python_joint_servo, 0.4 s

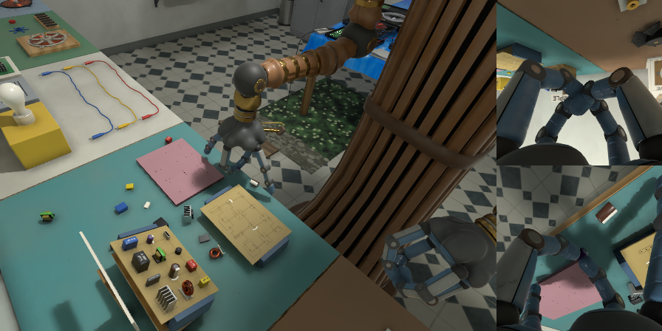R joints -5 -14 0 107 2 -86 -14, 434 -200 34, 12 4 -99, 94 32 13, 6, tips 0 -12 163, 127 0 172, 0 13 163, -120 0 175. L joints -33 -49 23 121 30 -27 -60, 393 275 134, 72 -26 -64, -18 82 -54, 0, tips 0 -2 136, 8 5 153, -2 -5 154, -6 7 154. Torso joints 614. Base. Camera 765 310 652, -42 -57 -70, -84 54 6
right.servo_j([-0.084, -0.251, -0.001, 1.861, 0.030, -1.504, -0.248])
right.gripper.move(0.006)
right.move_thumb(0.000, -0.012, 0.163)
right.move_index(0.127, 0.000, 0.172)
right.move_middle(0.000, 0.013, 0.163)
right.move_ring(-0.120, 0.000, 0.175)
left.servo_j([-0.569, -0.850, 0.395, 2.120, 0.516, -0.472, -1.055])
left.gripper.move(0.000)
left.move_thumb(0.000, -0.002, 0.136)
left.move_index(0.008, 0.005, 0.153)
left.move_middle(-0.002, -0.005, 0.154)
left.move_ring(-0.006, 0.007, 0.154)
torso.move(0.614)
base.move(0.000, 0.000, 0.000)

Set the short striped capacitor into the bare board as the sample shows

right.servo_j([-0.100, -0.213, 0.266, 1.854, 0.140, -1.568, -0.983])
right.gripper.move(0.000)
right.move_thumb(0.000, -0.006, 0.159)
right.move_index(0.123, 0.000, 0.174)
right.move_middle(0.000, 0.005, 0.157)
right.move_ring(-0.116, 0.000, 0.177)
left.move_thumb(0.000, 0.008, 0.162)
left.move_index(0.008, -0.002, 0.028)
left.move_middle(0.001, -0.010, 0.027)
left.move_ring(-0.011, -0.002, 0.025)
